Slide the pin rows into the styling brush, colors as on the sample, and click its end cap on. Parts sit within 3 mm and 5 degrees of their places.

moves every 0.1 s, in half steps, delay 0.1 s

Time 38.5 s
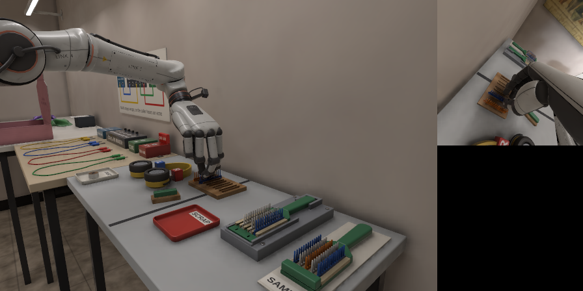C513 R491557434500600500562500422009t521552676i534582678m509582678r486557594l470556584e412483368

R498508500t501505500i500495500m500495500
R498500500i499495500m500495500
R498498500t500504500i499494500m500494500
Rt500501500i499499500m500499500
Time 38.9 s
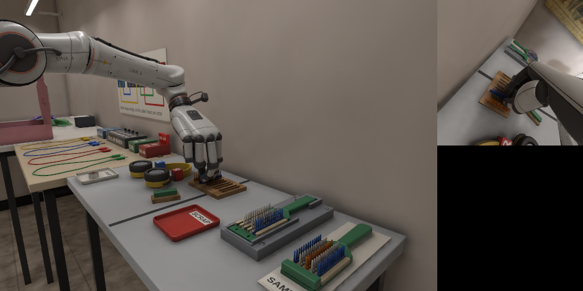C513 R490559434500600500562500422001t522555677i534578678m509578678r486557594l470556584e412484369

Rt501507498i499497499m500497498r500501498l500500499
Rt501514495i499495497m500495496r500500496l500500496
R500494498t502518493i499492496m500493495r500500496l501500496
R500478498t501516494m499493496r500500496l501501496
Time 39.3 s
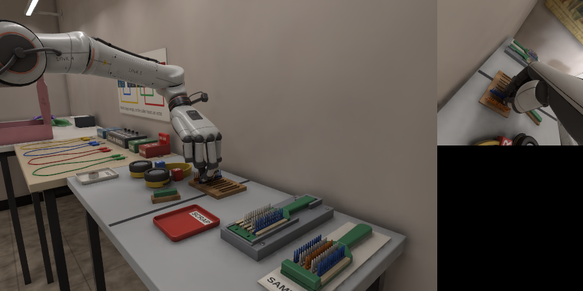C513 R490559434500600500562500422000t522557676i533576678m509576678r486557592l470556583e412484369

R501458492t501516494i498491497m499492496r500500496l501501496
R502448465t501515495r500500496
R504448432m500492497r500501496l500501497
R506460410498500500500r500501496l500501497
